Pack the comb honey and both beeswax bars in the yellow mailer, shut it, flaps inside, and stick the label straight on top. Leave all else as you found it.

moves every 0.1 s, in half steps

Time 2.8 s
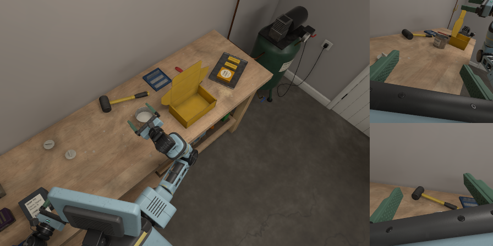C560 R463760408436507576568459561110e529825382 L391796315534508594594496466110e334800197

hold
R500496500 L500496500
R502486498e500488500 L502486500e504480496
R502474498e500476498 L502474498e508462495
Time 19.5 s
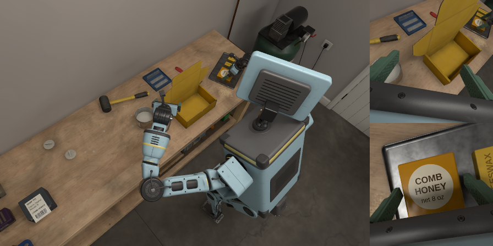C560 R598837544458588521545500589110e682811492 L500770433511562578599500485110e486762317

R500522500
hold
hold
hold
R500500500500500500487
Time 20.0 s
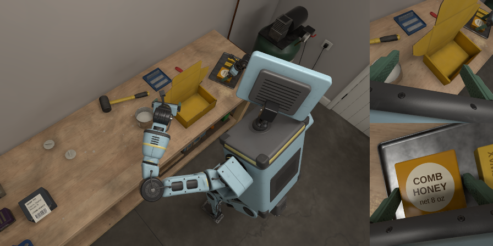C560 R598839544458588521545500589110e683812491 L500770433511561578599500485110e486762317

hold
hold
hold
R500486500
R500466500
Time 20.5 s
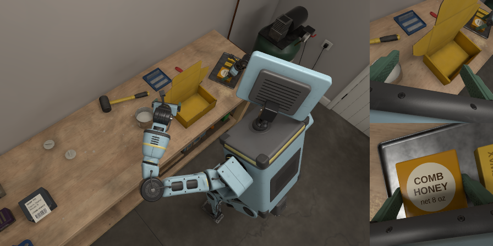C560 R598838544458588521545500589100e683811491 L500770433512562578599500485110e486762317

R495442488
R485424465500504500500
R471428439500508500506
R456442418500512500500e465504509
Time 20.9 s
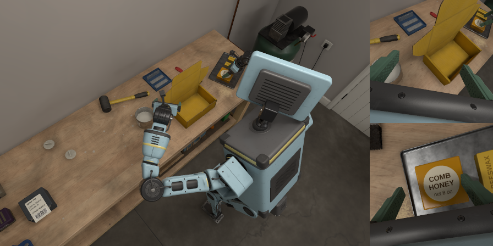C560 R595824537459588523548500588101e681808494 L501770433511561578599500485110e486762317

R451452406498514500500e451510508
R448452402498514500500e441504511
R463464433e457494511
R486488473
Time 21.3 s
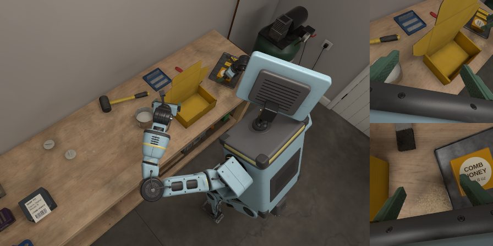C560 R585815519461588527556500583097e671809496 L500770433512561578599500485110e486762317

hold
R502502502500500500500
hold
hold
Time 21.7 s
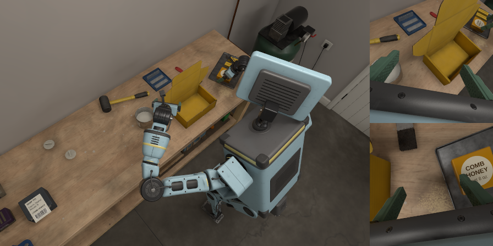C560 R585815518461588527556500583097e670809496 L501770433511562578599500485110e486762317

R511506519500498500513
R521514542500494500500
R533522565500490500500
R540528579500488500500
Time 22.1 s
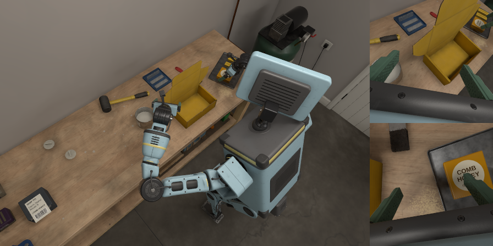C560 R589817526460588525552500585110e675808496 L500770433512561578599500485110e486762317

R543530586500488500500
R540534579500490500500
R528542554500494500500
R516548529500496500500
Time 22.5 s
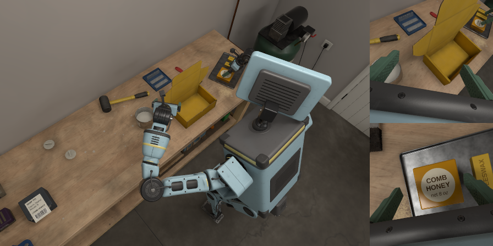C560 R597825542459588521546500589110e681806495 L501770433511561578599500485110e486762317

R505550510
R502548502
R500546500
R500540500
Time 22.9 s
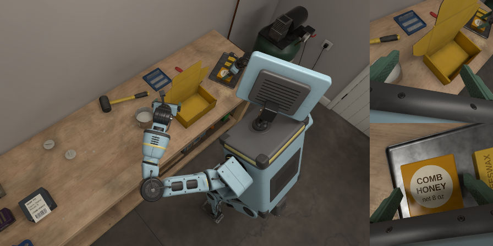C560 R598835544458589521545500589110e683810493 L500770433512561578599500486110e486762317

R498524500
hold
R500500498
hold
